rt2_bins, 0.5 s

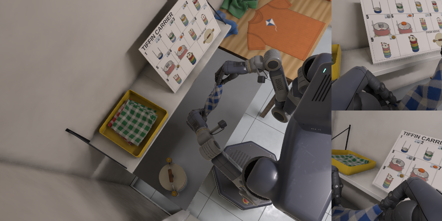R 394 -106 445, 27 49 -83, 88 22 41, 0, tips 15 43 126, 25 53 126, 8 53 126, -10 43 56, -22 42 51. L 403 38 381, 12 -63 -77, -97 10 -24, 0, tips 15 -37 125, 24 -49 125, 3 -47 124, -11 -43 56, -22 -42 51. Base. Camera 206 372 1484, 29 -21 -93, -82 -56 -13

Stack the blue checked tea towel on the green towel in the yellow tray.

0 130 137 126 116 131 123 255 128 128 128 128 128 128 128 128 128 128 128 128 128 128 128 128 130 111 103 139 115 255 128 128 128 128 128 128 128 128 128 128 128 128 128 128 128 128 128 128
